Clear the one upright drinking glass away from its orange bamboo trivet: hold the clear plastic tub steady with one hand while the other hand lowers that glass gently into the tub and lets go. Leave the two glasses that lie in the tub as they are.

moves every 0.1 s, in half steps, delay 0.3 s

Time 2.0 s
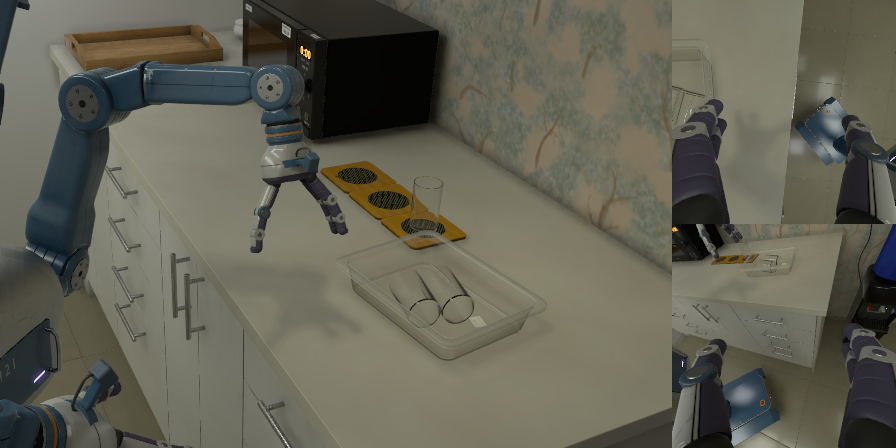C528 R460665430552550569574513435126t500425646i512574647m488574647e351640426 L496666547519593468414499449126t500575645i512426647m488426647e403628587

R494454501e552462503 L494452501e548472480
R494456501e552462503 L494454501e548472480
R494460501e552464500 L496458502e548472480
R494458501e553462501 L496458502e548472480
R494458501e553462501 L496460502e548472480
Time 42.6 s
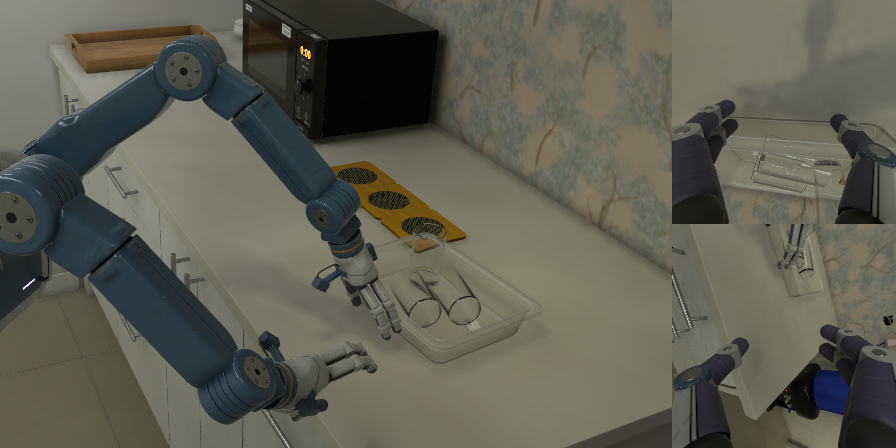C528 R515695489557548566560420506079t500451646i512548647m488548647e415615468 L530716565535593508454510588105t500562646i512439646m488439647e444609580

Lt500500499m500501499
Lm500501499
hold
hold
hold
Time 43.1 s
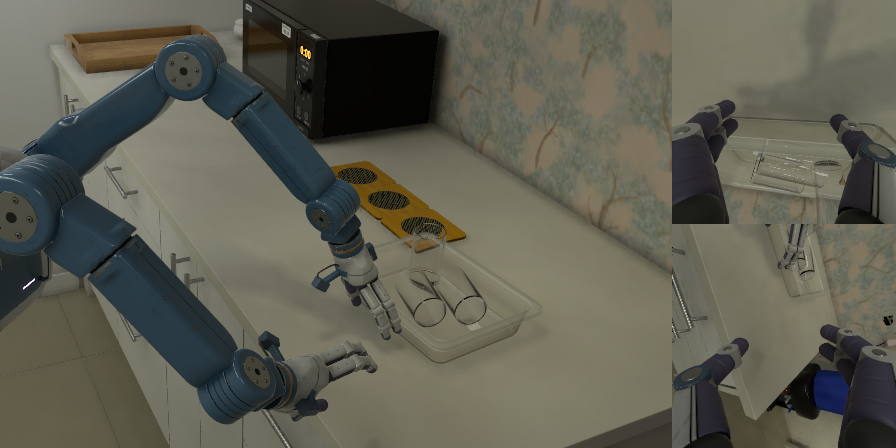C528 R515695489557548566560420506079t500451646i512548647m488548647e415615468 L530716565535593507454510588105t500561646i512439646m488439647e444609580

hold
hold
hold
hold
Lm500499500
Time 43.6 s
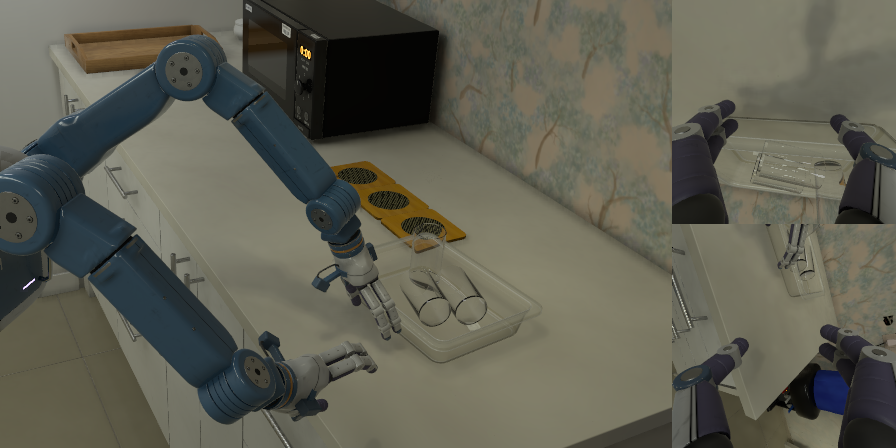C528 R515695489557548566560420506079t500451646i512548647m488548647e415615468 L530716565535593508454510588105t500562645i512439646m488439646e444609580

hold
hold
hold
hold
hold
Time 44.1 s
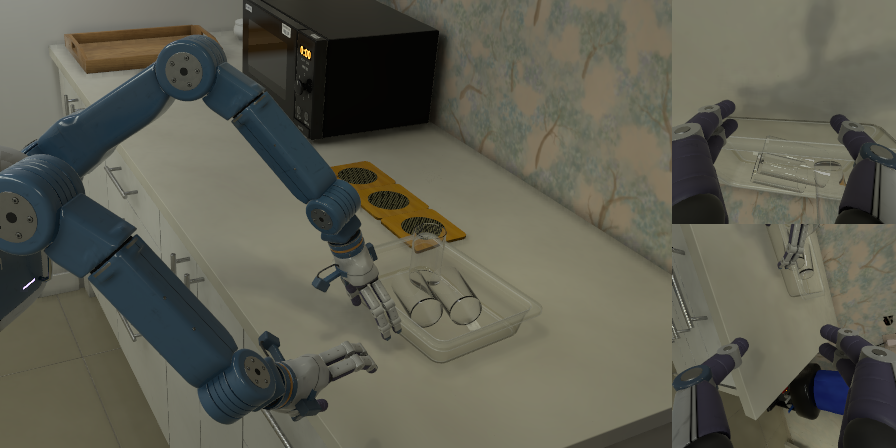C528 R515695489557548566560420506079t500451646i512548647m488548647e415615468 L530716565535593508454510588105t500562645i512439646m488439646e444609580

hold
hold
Lm500500501
hold
hold
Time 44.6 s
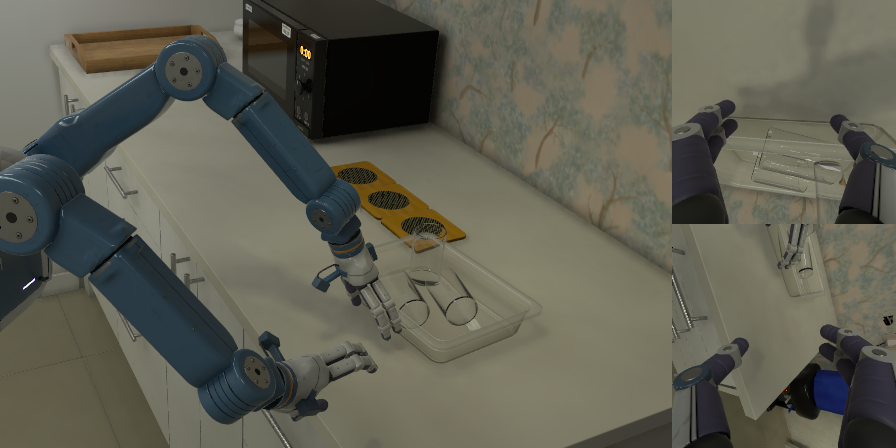C528 R515695489557548566560420506079t500451646i512548647m488548647e415615468 L530716566535593508454510588105t500562645i512439646m488439646e444609580

hold
Lm500501500
hold
L495496504
L492490501
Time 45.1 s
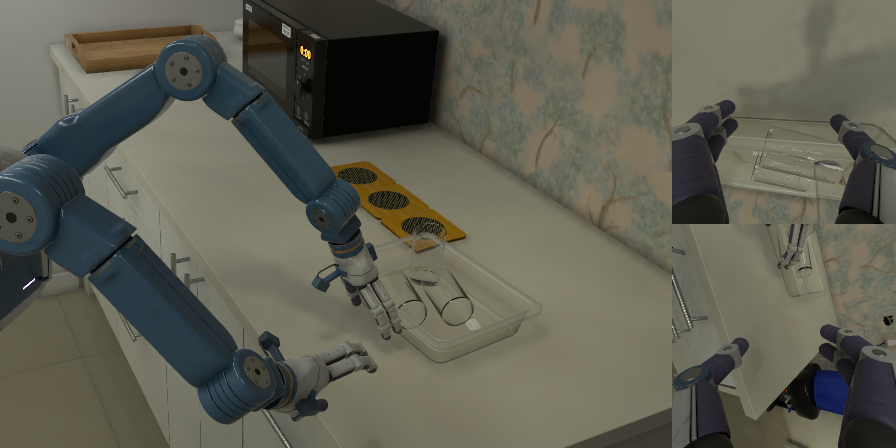C528 R515695489557548566560420506079t500451646i512548647m488548647e415615468 L530716565535593508454510588105t500562645i512439646m488439647e444609580

L488480499m500500499
L482468497
L481454496
L483440496
L481434499498496499500
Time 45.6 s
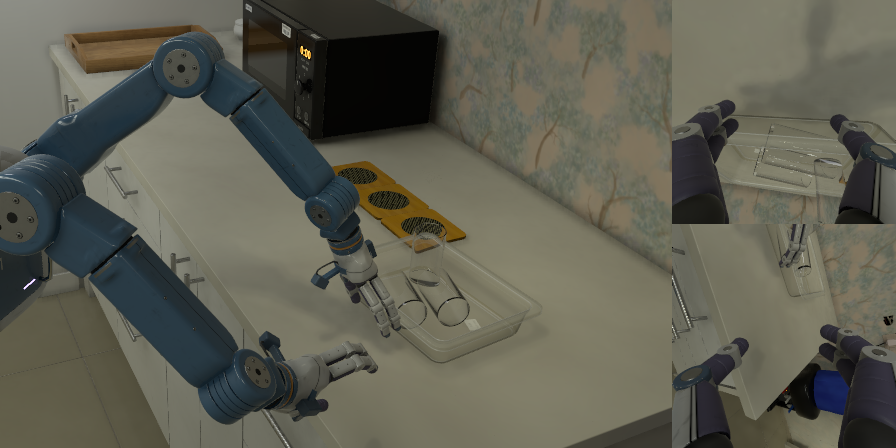C528 R515695489557548566560420506079t500451646i512548647m488548647e415615468 L530714565535593508454510588105t500562645i512439646m488440647e443608580

L470430504496490499500
L455436508491480499500
L439450510487470498500
L433462511484468498500
L439472510486470500500
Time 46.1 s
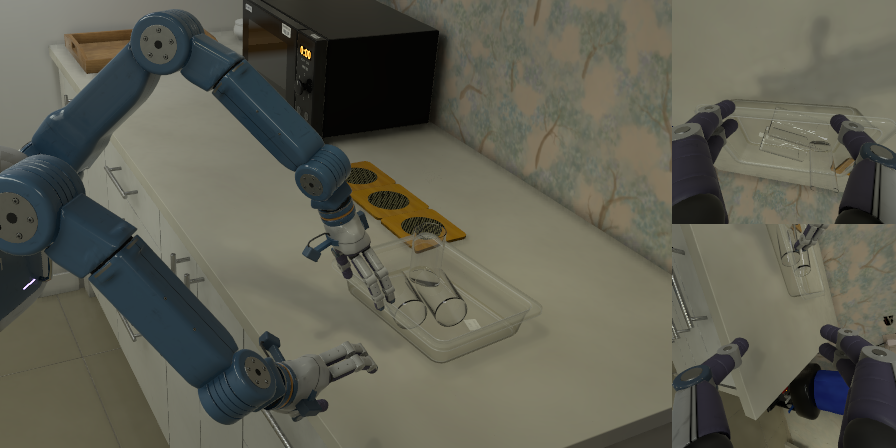C528 R515695489557548567560420506079t500451646i512548647m488548647e415615468 L523697564536593507448514584105t500562645i512439646m488439646e432597582

L453480508488476499500
L468488507493484500500
L481492506496492502500
hold
hold
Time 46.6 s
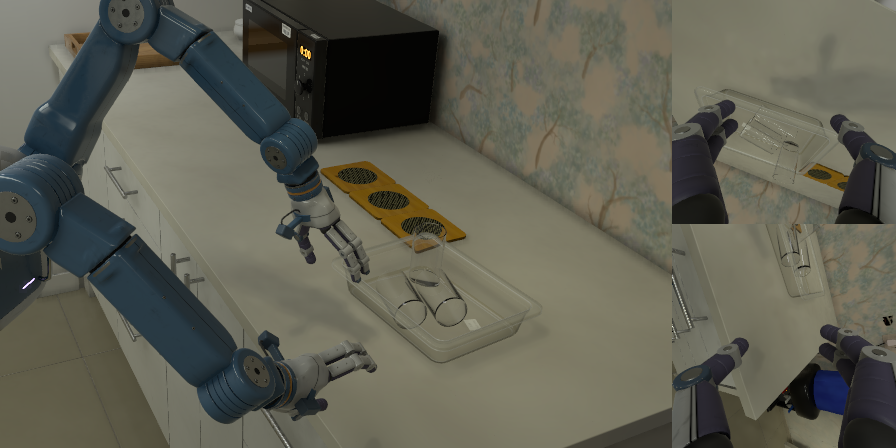C528 R515695489557548567560420506079t500451646i512548647m488548647e415615468 L511690565536593504431524568105t500562645i512439646m488439646e421590588

hold
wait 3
L495498507
hold
hold
hold
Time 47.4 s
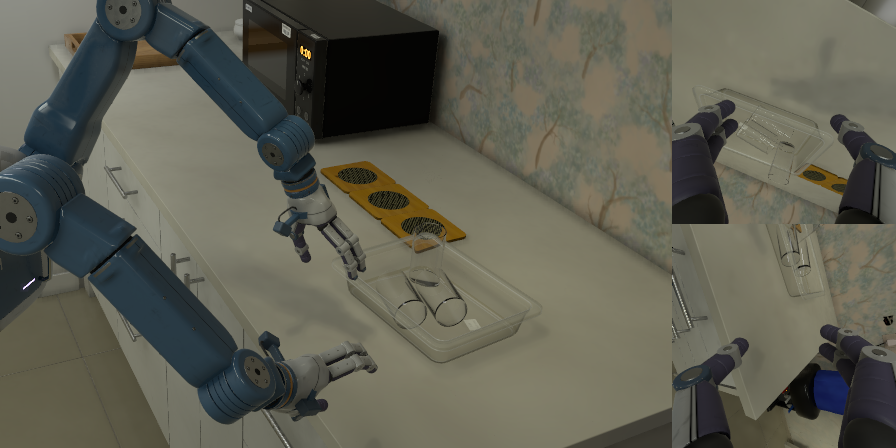C528 R515695489557548566560420506079t500451646i512548647m488548647e415615468 L510690565535594504430523567105t500562645i512439646m488439646e420590589

hold
hold
hold
hold
hold
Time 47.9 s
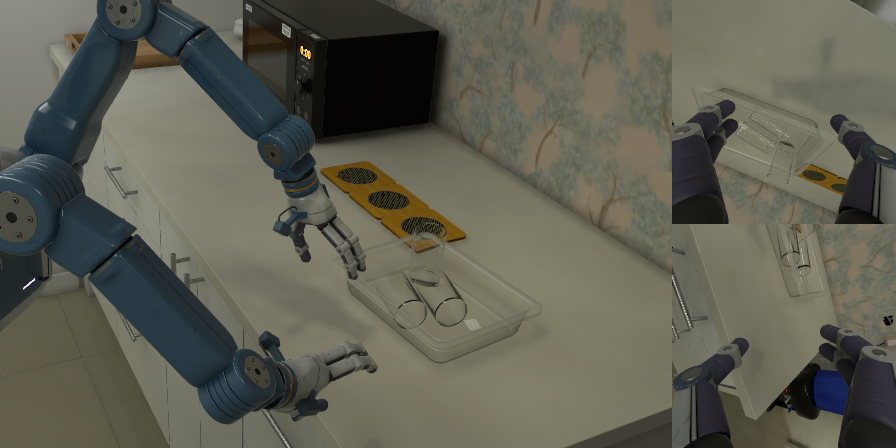C528 R515695489557548566560420506079t500451646i512548647m488548647e415615468 L510690565535594504430523567105t500562645i512439646m488439646e420590589

hold
hold
hold
hold
hold
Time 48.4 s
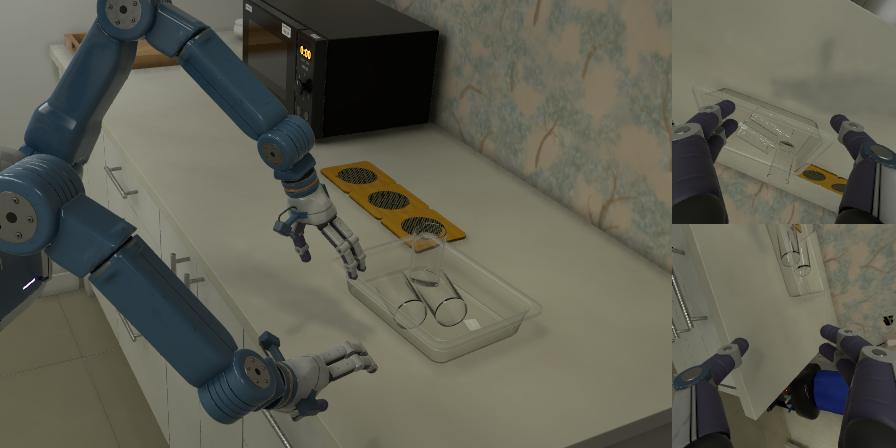C528 R515695489557548566560420506079t500451646i512548647m488548647e415615468 L510690565535594504430523567105t500562645i512439646m488439646e420590589

done
